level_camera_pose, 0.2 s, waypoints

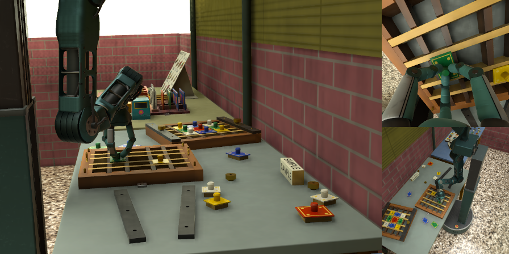R -235 384 1616, 0 100 3, 74 2 -67, 13, tips 0 -15 152, 14 8 151, -12 7 151. Base. Camera 438, -1 19 98, 100 3 0
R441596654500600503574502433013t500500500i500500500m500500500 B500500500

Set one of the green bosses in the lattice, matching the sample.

R441596654500600503574502433015t500498500i501501500m498501500
